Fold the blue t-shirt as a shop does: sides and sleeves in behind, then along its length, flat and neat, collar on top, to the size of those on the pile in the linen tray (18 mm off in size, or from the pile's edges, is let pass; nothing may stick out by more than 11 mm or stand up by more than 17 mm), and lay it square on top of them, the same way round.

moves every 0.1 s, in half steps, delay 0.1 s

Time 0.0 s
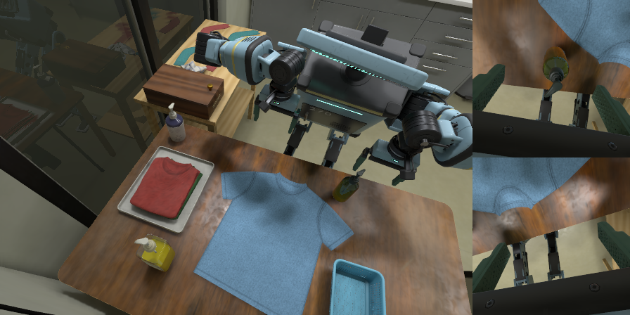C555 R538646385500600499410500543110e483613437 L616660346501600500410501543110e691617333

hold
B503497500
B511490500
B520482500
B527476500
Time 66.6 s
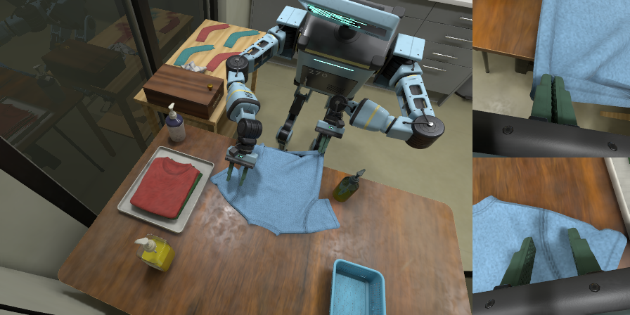C555 R508703360478579442406500535042e509654468 L603710405477577440407500536003e676658392

R487532465
R489530468
R491526474
R495514486
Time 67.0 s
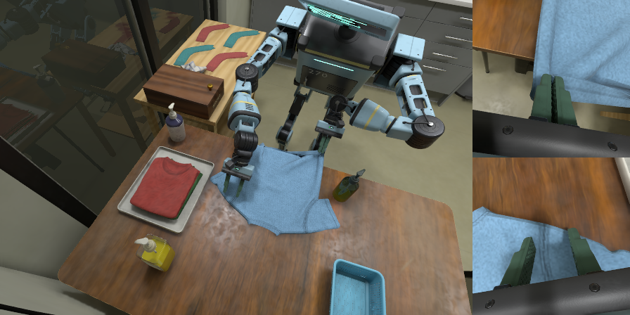C555 R505711352478579442406500535042e520658461 L603710405477577440407500536003e677658392

R499504496
hold
hold
hold
hold
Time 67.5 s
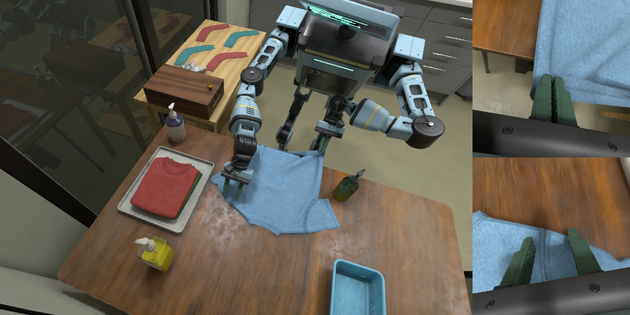C555 R504713350478579442406500535042e524660458 L603710405477577440407500536003e677658392

R504504502
R510510503
R511512504
R511510504
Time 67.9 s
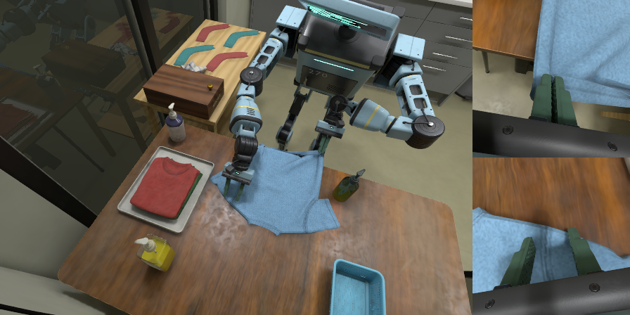C555 R506714350478579442406500535042e523660459 L603710405477577440407500536003e677658392

R507506502
hold
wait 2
R500502500
hold
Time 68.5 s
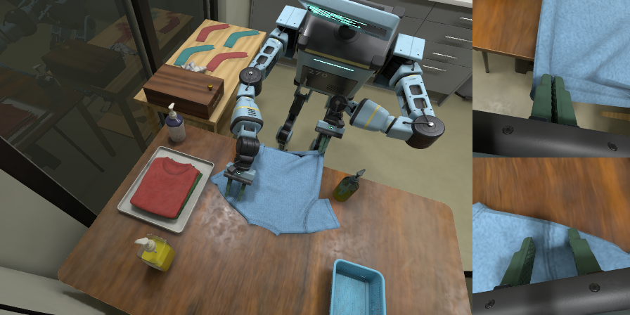C555 R507715351478579442406500535042e523661459 L603710405477577440407500536003e677658392

R500502500
hold
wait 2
R500502500
R500504500
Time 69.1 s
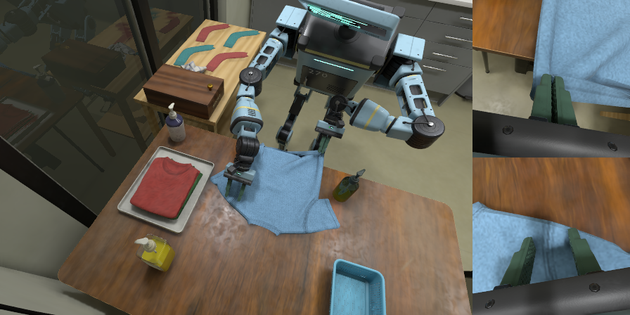C555 R507716351478579442406500535042e523661459 L603710405477577440407500536003e677658392

hold
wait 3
R501502502
hold
hold
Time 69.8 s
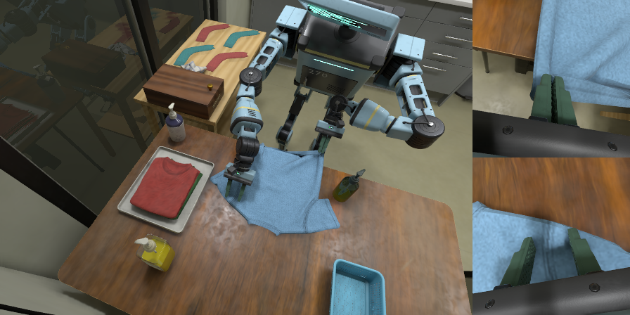C555 R507716351478579442406500535042e523661459 L603710405477577440407500536003e677658392

hold
R500504500
R500506500
R500506500
hold
hold
R500506500502500499491
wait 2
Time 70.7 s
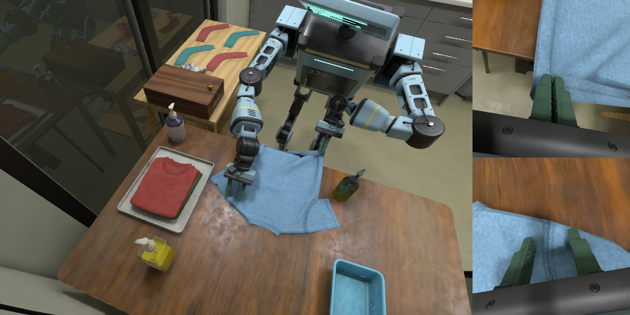C555 R507716351479579442406500535042e523661459 L603710405477577440407500536003e677658392

hold
R500506500501500502493
hold
hold
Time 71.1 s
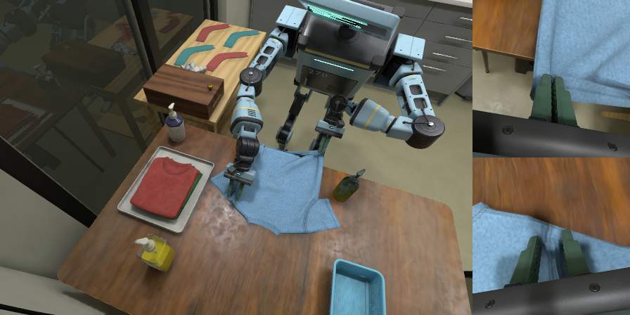C555 R507716351478579442406500535026e523661459 L603710405477577440407500536003e677658392

hold
R500506500500500500493
hold
R498506501
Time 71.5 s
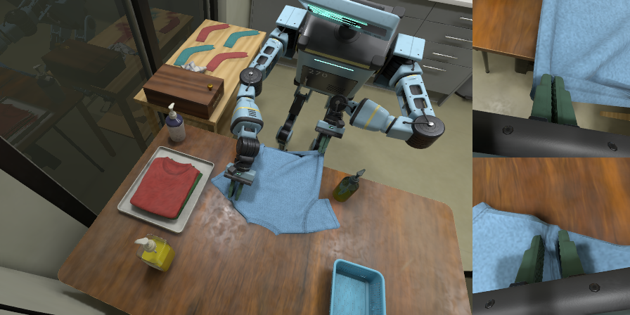C555 R507716351478578442406500535020e523661459 L603710405477577440407500536003e677658392

hold
R498506501502500499493
hold
hold
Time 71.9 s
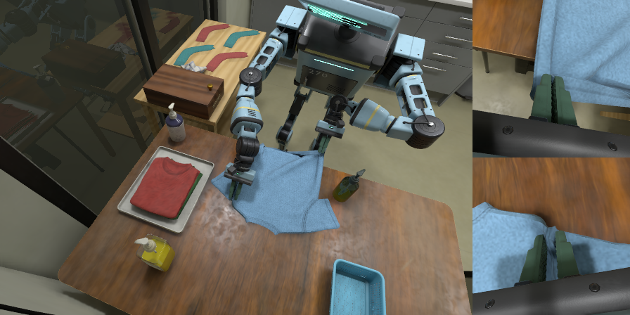C555 R507716351479578442406501535013e523661459 L603710405477577440407500536003e677658392

hold
R498506501501500502494
R498506501501500502494
hold
hold
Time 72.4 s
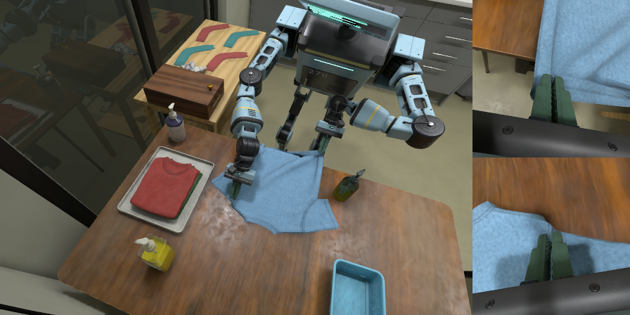C555 R507716351478578442406500535005e523661459 L603710405477577440407500536003e677658392

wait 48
R498502501 L500514500
R499498498 L500530500
R498494497 L500540500
R499490498 L501544502e496522505
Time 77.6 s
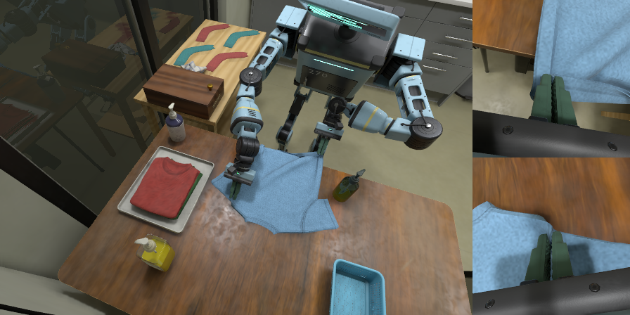C555 R507716351478579442406500535005e523661459 L603714405477577440407500536003e677660392

L500540503e494516505
R500496500 L500532503500500500527
L501520502
hold
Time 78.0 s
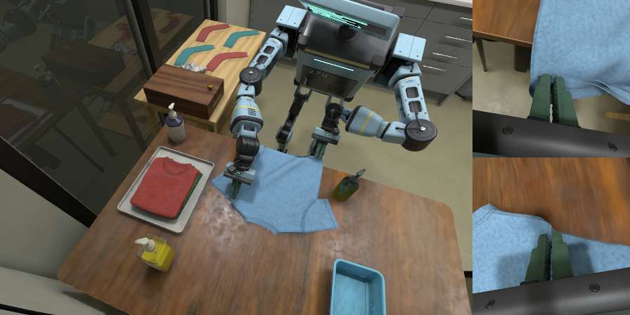C555 R507715351478579442406500535005e523660459 L603722405477577440407500536012e676664393

hold
L500500500500500500512
L501498504
L502494506
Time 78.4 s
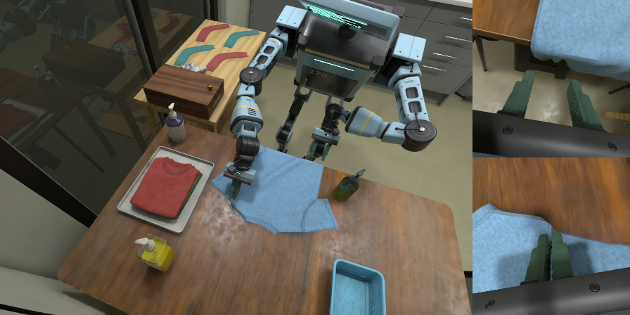C555 R507715351478579442406500535005e523660459 L603723405477577440407500536042e676665393

L501482504503500500500
L501468502506500498500
L500456500509500496500
L499450498511500494500e504462492
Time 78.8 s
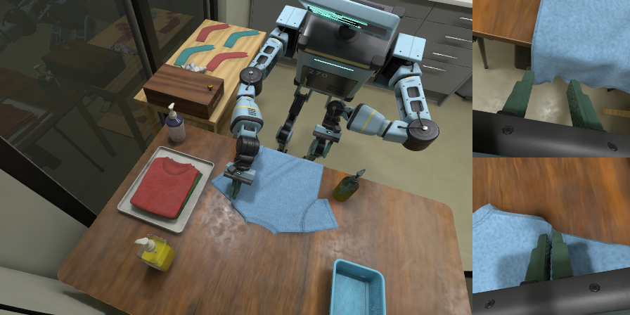C555 R507714350478579442406500535005e523660459 L604718406478579443407500536042e677663393

L498448497514500495500e505458494
L496444495515500494500
L494442492518500494500
L490440487521500492500
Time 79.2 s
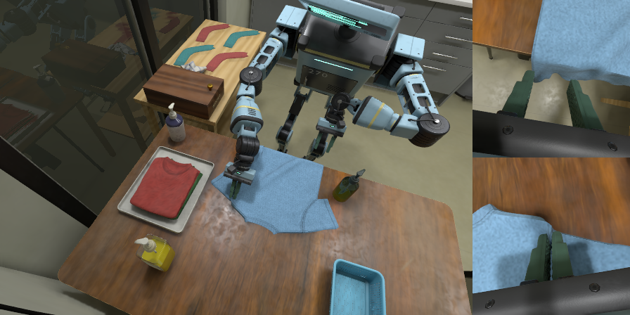C555 R507714351478579442406500535005e523660459 L603705405481585452407500536042e678655391

L486442481523500491500
L482444476521500492500
L481448474521500492500
L481452471520500493500e490470500
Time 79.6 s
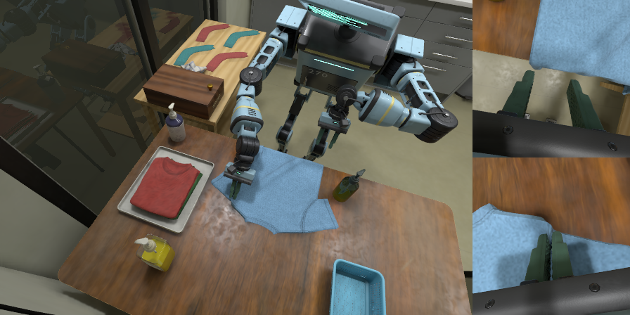C555 R507715351478579442406500535005e523660459 L600693401487593467407500536042e678647391

L480458470518500494500
L481464471515500494500
L483470473514500495500
L485476476512500496500
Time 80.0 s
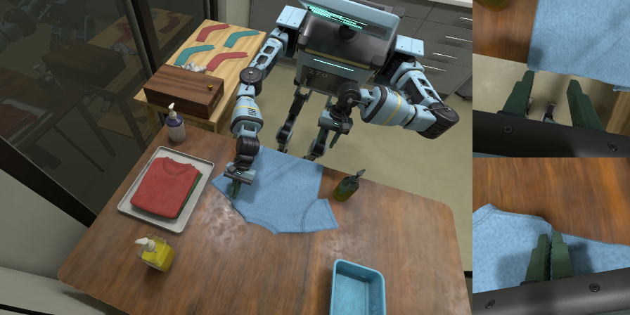C555 R507715351478579442406500535005e523660459 L596684395492598480407500536042e675642391

L490488487
L498496497502500499500
hold
L500500500
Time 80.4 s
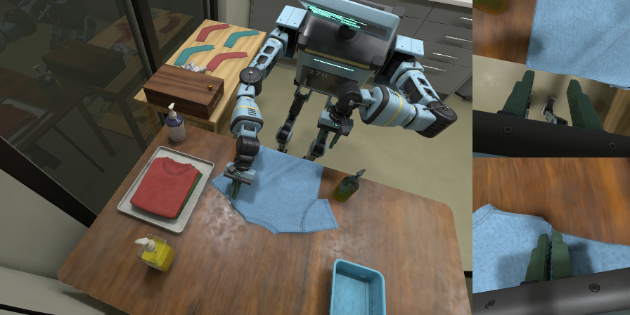C555 R507715351478579442406500535005e523660459 L594681392494599484407500536042e672641391

hold
hold
B501500500
R502500503
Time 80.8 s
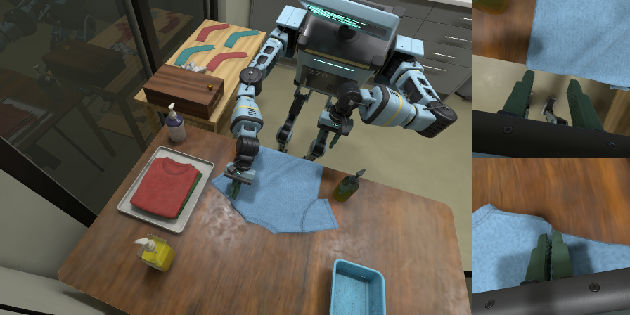C555 R507715351478579442406500535005e523660459 L594681392494599484407500536042e672641391

R504502505 B503500500
R502500506 B504500500
R503500508 B505499500
R504500509 B505499500
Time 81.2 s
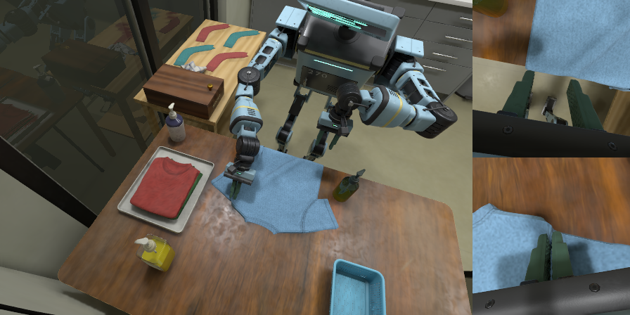C555 R507715350478579442406500535005e521660459 L593681391494599484407500536042e672641390

R506500511 B506500500
R507500512 B507500500
R510500513 B508499500
R509502516 B509499500
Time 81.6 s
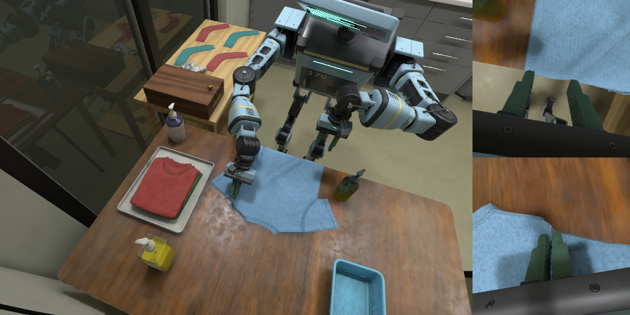C555 R507714350478579442406500535005e516660459 L592681389494599484407500536042e670641388

R509502518 B510499500
R509500518 B510499500
R513500518 B511499500
R513500520 B512500500
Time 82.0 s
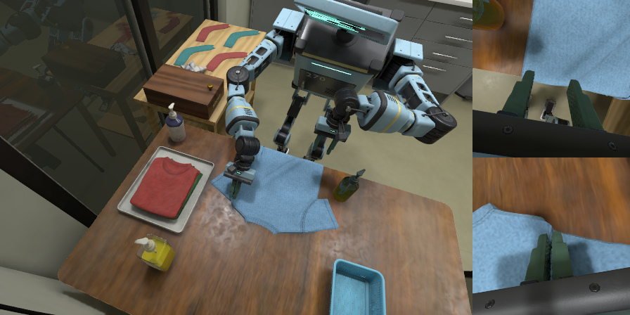C555 R507715351478579442406500535005e509660459 L589681385494599484407500536042e668641384

R514500522 B513499500
R512502523 B513499500
R512502523 B513499500
R513500525 B514499500
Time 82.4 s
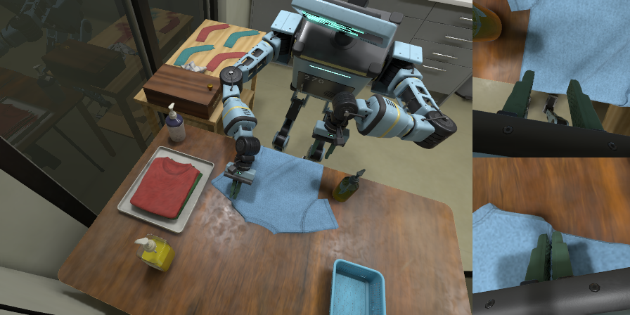C555 R507715351478579442406500535005e502659458 L587681380494599484407500536042e665641379

R516500525 B515499500
R515502527 B515499500
R515502527 B516499500
R516500528 B516499500
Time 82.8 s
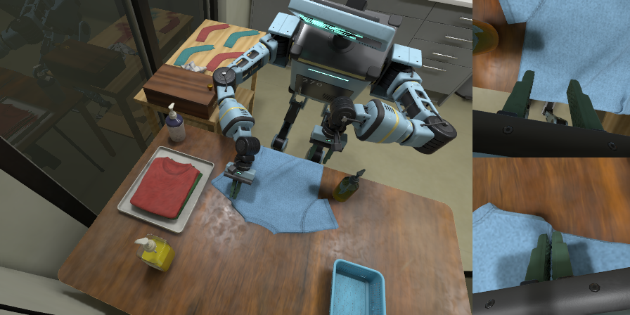C555 R507715351478579442406500535005e495659456 L583681374494599484407500536042e662641374

R517500527 B516499500
R517500530 B516498500
R517498530 B517498500
R516500528 B517499500
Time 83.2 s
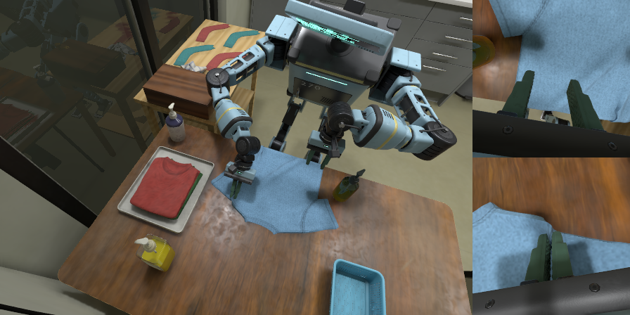C555 R507714351478579442406500535005e488659454 L580681368494599484407500536042e659641368

R519502529 B517499500
R517500530 B517499500
R517500530 B517499500
R516500528 B517499500
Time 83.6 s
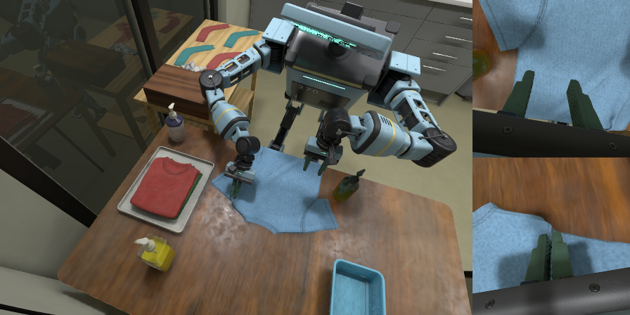C555 R507714351478579442406500535005e482659450 L576681361494599484407500536042e655641361

R519500529 B517498500
R517500527 B516498500
R514500529 B516499499
R516500528 B516499499
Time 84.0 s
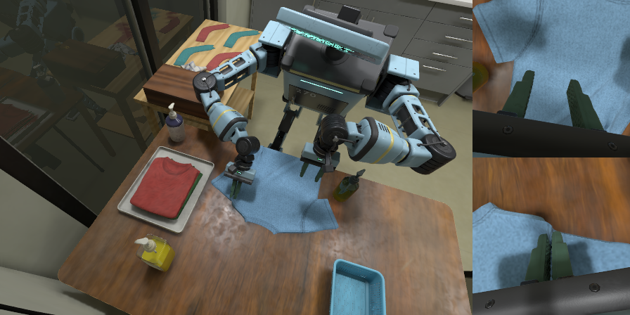C555 R507715351478579442406500535005e476660447 L572681355494599484407500536042e651641355

R517500527 B516499500
R515500526e493496510 B515499501
R515500526e495492506 B515499500
R515500524e494500509 B515499500
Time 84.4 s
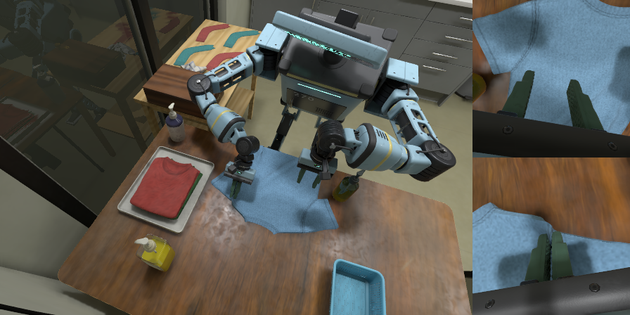C555 R507715351478579442406500535005e471660444 L569681349494599484407500536042e647641348

R514500522e496502508 B514499500
R512500523 B513499500
R512498523 B513499500
R513500520 B512499500
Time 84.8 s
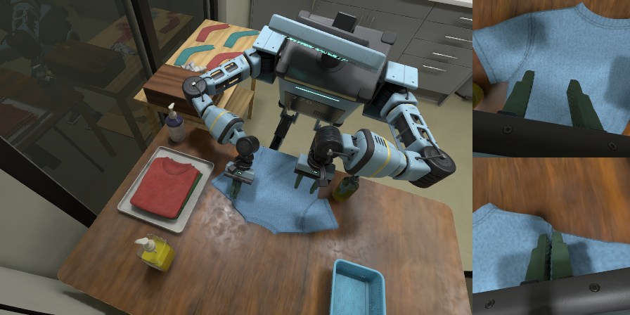C555 R507714351478579442406500535005e467659440 L566681344494599484407500536042e644641343

R511502519 B511499500
R511500519 B510499500
R510500517 B510499500
R509500516 B509499500
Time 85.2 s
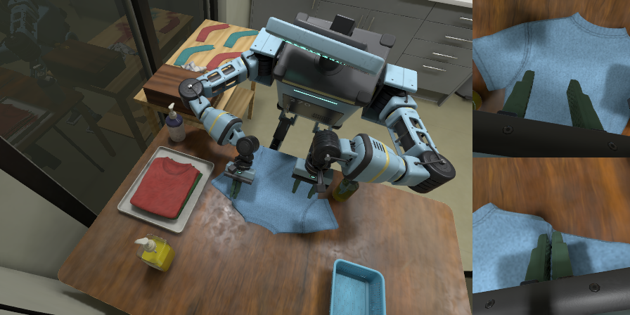C555 R507714351478579442406500535005e464660437 L563681339494599484407500536042e642641339

R508502514 B509500500
R508500514 B508500500
R507500512 B506499500
R504500509 B505499500
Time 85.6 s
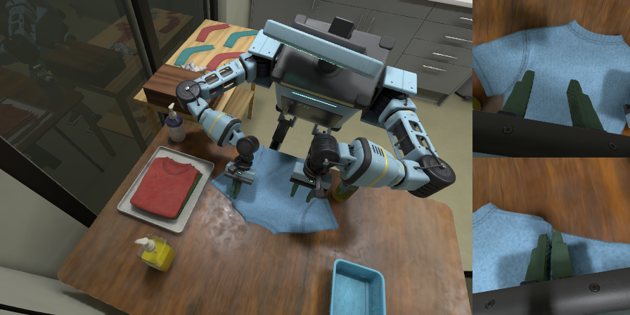C555 R507715351478579442406500535005e461660434 L561681336494599484407500536042e640641335

R504500509 B505500500
R505500506 B504500500
R505500504 B503500500
R502500503500502500495
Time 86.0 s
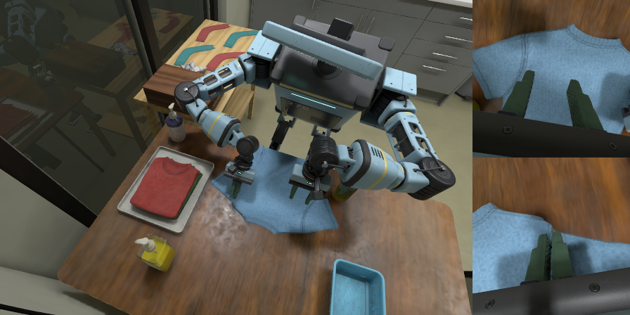C555 R507715351478579442406500535005e460661433 L560682334494599484407500536042e639641333

B501500500
hold
hold
hold
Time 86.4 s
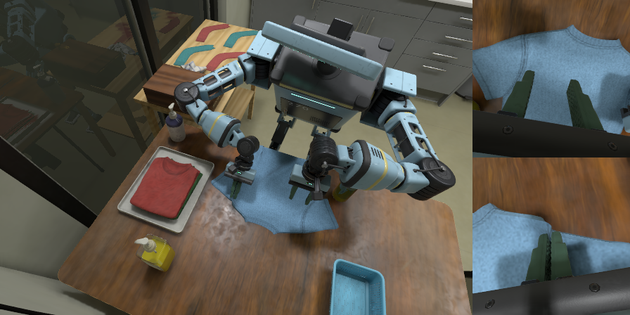C555 R507715351478579443407500536003e460661432 L560681334494599484407500536042e639641333

hold
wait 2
Re501486494
Re500468490
Re500456487
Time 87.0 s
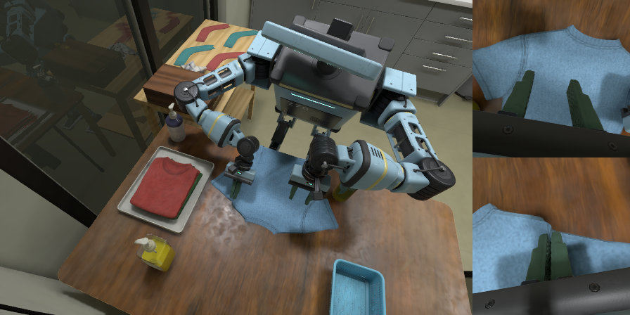C555 R507715351478579443407500536003e460660432 L560681334494599484407500536042e639641333

Re502452486
Re505448484
R502500499e507446482
Re510448483
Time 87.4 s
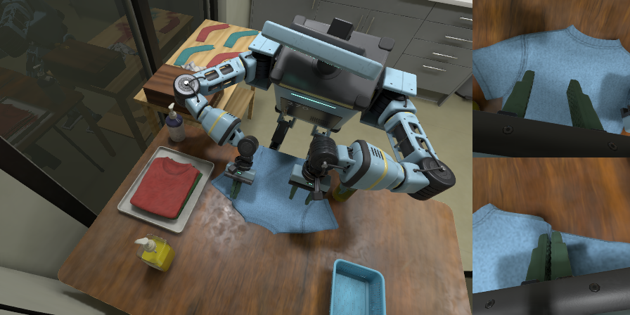C555 R507715351478579442407500536003e460649429 L560681334494599484407500536042e639641333

Re509452486
hold
hold
hold
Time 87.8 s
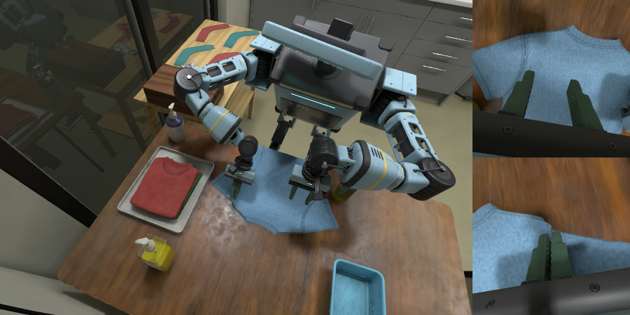C555 R507715351478579443407499536003e462640426 L560681334494599484407500536042e639641333

hold
L505514496
L511528492
R500500500 L513538488
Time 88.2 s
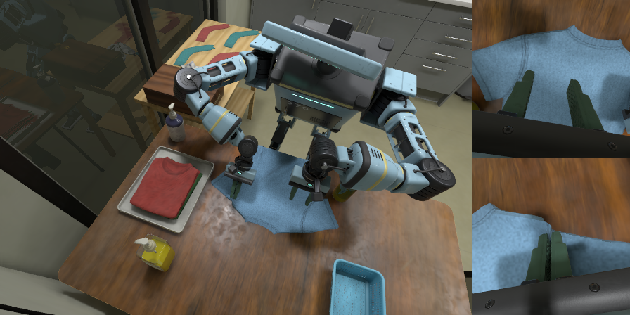C555 R507715351478579443407499536003e462640426 L561683334494599484407500536042e639641333

L515542486500502500500
L518548487
L520554483
L521556482
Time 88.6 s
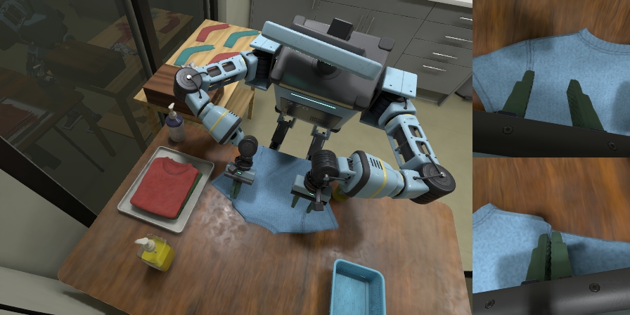C555 R507715351478579443407499536003e462640426 L565693331494599484407500537042e643647333

L521556482500502500500
L520556483e524520502
L518554484498502501500
L519550486
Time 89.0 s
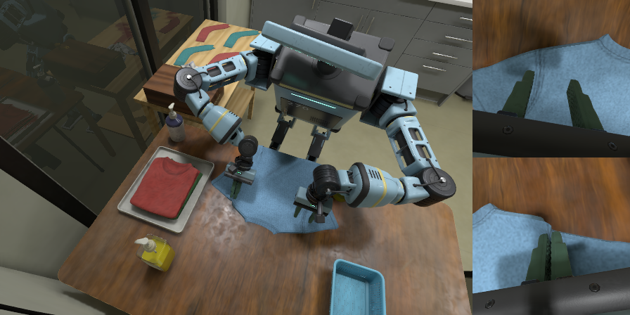C555 R507715351478579443407499536003e462640426 L569706327494599484407500537042e649653333

L518544487
L514538489
L510530490
L505518494
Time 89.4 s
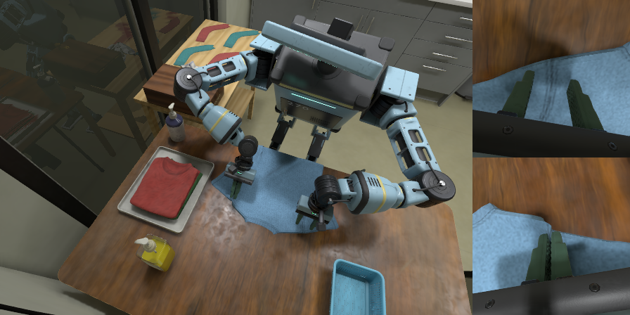C555 R507715351478579443407499536003e462640426 L573715324493598484408500538042e653657334

L502504496500502500500
L500500500
hold
hold
hold
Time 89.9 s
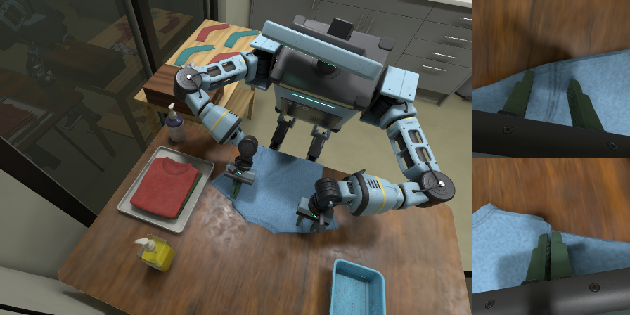C555 R507715351478579443407499536003e462640426 L573717324493598484408500539042e654659334

L500502500
hold
L500502500
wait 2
L500502500
L500504500
